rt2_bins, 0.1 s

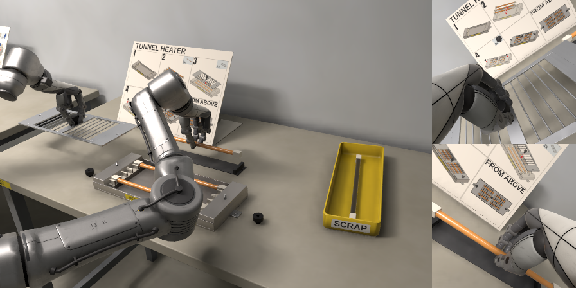R 806 -227 58, 0 0 -100, 100 -6 0, 6, tips 17 40 134, 26 62 136, 7 62 135, -11 44 64. L 710 148 107, -1 -4 -100, -100 6 0, 11, tips 16 -37 133, 26 -63 135, 6 -66 135, -11 -42 62. Base. Camera -97 -836 605, 76 46 -46, 48 -87 -6

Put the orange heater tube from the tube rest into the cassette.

0 114 127 130 128 128 128 255 128 128 128 128 128 128 128 128 128 128 128 128 128 128 128 128 128 128 255 128 128 128 128 128 128 128 128 128 128 128 128 128 128 128
